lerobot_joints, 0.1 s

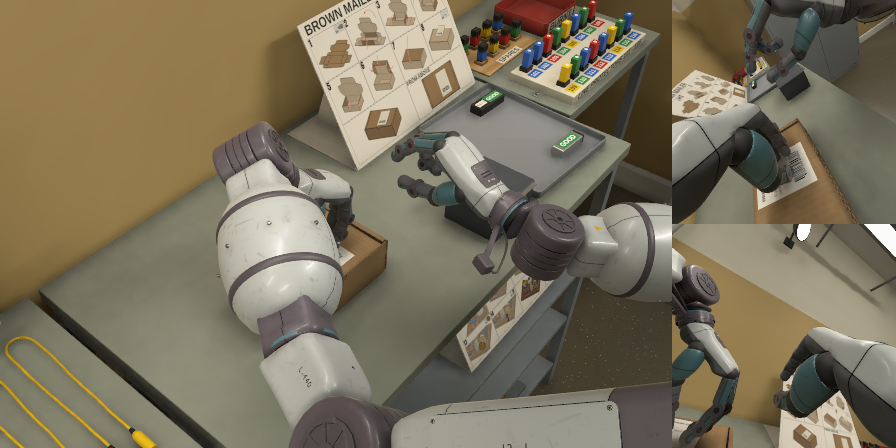R joints 19 29 -39 117 -62 -54 90, 670 -119 203, 88 -1 -47, 45 -21 87, 9, tips 21 37 153, 23 79 155, 9 54 93. L joints 59 20 -47 74 76 -79 -57, 732 6 96, 0 1 -100, 2 100 1, 15, tips 22 -41 152, 29 -76 154, 6 -77 154. Torso joints 557. Base. Camera 141 670 952, 48 -56 -68, -76 -65 0
{"right_j1.pos": 18.7, "right_j2.pos": 28.7, "right_j3.pos": -39.2, "right_j4.pos": 117.1, "right_j5.pos": -61.9, "right_j6.pos": -54.1, "right_j7.pos": 89.7, "right_grip.pos": 7, "right_thumb_x.pos": 21.3, "right_thumb_y.pos": 37.3, "right_thumb_z.pos": 152.9, "right_index_x.pos": 23.2, "right_index_y.pos": 78.9, "right_index_z.pos": 154.9, "right_middle_x.pos": 8.7, "right_middle_y.pos": 54.1, "right_middle_z.pos": 93.1, "left_j1.pos": 59.2, "left_j2.pos": 20.0, "left_j3.pos": -47.2, "left_j4.pos": 73.5, "left_j5.pos": 76.1, "left_j6.pos": -78.7, "left_j7.pos": -56.7, "left_grip.pos": 13, "left_thumb_x.pos": 21.5, "left_thumb_y.pos": -40.7, "left_thumb_z.pos": 152.1, "left_index_x.pos": 29.5, "left_index_y.pos": -75.9, "left_index_z.pos": 153.7, "left_middle_x.pos": 5.7, "left_middle_y.pos": -77.1, "left_middle_z.pos": 154.0, "t1.pos": 556.9, "forward.pos": 0.0, "left.pos": 0.0, "turn_left.pos": 0.0}

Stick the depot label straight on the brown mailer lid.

{"right_j1.pos": 18.7, "right_j2.pos": 28.6, "right_j3.pos": -39.2, "right_j4.pos": 116.9, "right_j5.pos": -61.9, "right_j6.pos": -54.1, "right_j7.pos": 89.8, "right_grip.pos": 7, "right_thumb_x.pos": 22.0, "right_thumb_y.pos": 37.4, "right_thumb_z.pos": 153.6, "right_index_x.pos": 22.6, "right_index_y.pos": 79.4, "right_index_z.pos": 155.2, "right_middle_x.pos": 8.7, "right_middle_y.pos": 54.2, "right_middle_z.pos": 93.3, "left_j1.pos": 57.5, "left_j2.pos": 21.0, "left_j3.pos": -47.3, "left_j4.pos": 76.2, "left_j5.pos": 75.9, "left_j6.pos": -78.4, "left_j7.pos": -55.6, "left_grip.pos": 17, "left_thumb_x.pos": 21.4, "left_thumb_y.pos": -37.5, "left_thumb_z.pos": 153.1, "left_index_x.pos": 29.5, "left_index_y.pos": -78.6, "left_index_z.pos": 154.6, "left_middle_x.pos": 5.7, "left_middle_y.pos": -78.2, "left_middle_z.pos": 154.0, "t1.pos": 557.0, "forward.pos": -0.3, "left.pos": 0.0, "turn_left.pos": 0.0}
